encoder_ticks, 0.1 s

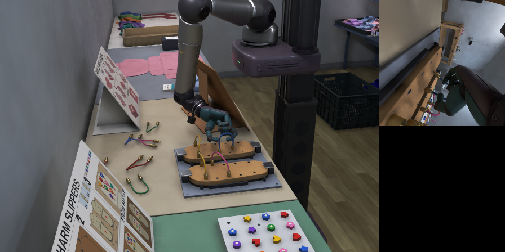R joints -39 78 -21 110 -93 -87 -82, 256 270 74, 4 88 -47, -100 3 -3, 13, tips 17 27 106, 18 67 107, 6 43 74, -10 41 65, -21 39 59. Torso joints 824. Base. Camera 495 1451 689, -10 -90 -42, -99 13 -4
1604,2931,1809,3303,986,1061,1112,13,17,27,106,18,67,107,6,43,74,-10,41,65,-21,39,59,824,0,0,2048

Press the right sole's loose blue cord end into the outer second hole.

1497,2828,1772,3410,1024,1165,1291,12,17,27,106,18,67,107,6,44,75,-10,40,66,-21,39,59,825,0,0,2048
